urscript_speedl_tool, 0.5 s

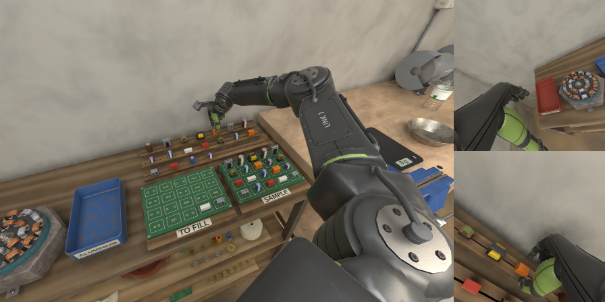R -50 511 691, 1 100 0, -40 0 92, 22, tips 15 21 124, 15 73 125, 6 43 74, -10 40 66, -22 40 59. L -568 218 0, 0 100 0, 66 0 -75, 96, tips 15 12 123, 21 -106 124, 4 -106 125, -13 -107 122, -28 -104 102. Base. Head -42 43. Camera 548, 0 69 73, 100 0 0

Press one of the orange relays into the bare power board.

speedl(in_tool([0.002, 0.000, 0.003, 0.00, 0.00, 0.00]), a=5) # right
rq_move(195) # right
set_thumb([0.000, 0.000, 0.000]) # right
set_index([0.000, 0.000, 0.000]) # right
set_middle([0.000, 0.000, 0.000]) # right
set_ring([0.000, 0.000, 0.000]) # right
set_little([0.000, 0.000, 0.000]) # right
speedl(in_tool([0.000, -0.001, 0.000, 0.00, 0.00, 0.00]), a=5) # left
rq_move(0) # left
set_thumb([0.000, 0.000, 0.000]) # left
set_index([0.000, 0.000, 0.000]) # left
set_middle([0.000, 0.000, 0.000]) # left
set_ring([0.000, 0.000, 0.000]) # left
set_little([0.000, 0.000, 0.000]) # left
set_base([0.000, 0.000, 0.000])
set_head([0.00, 0.00])
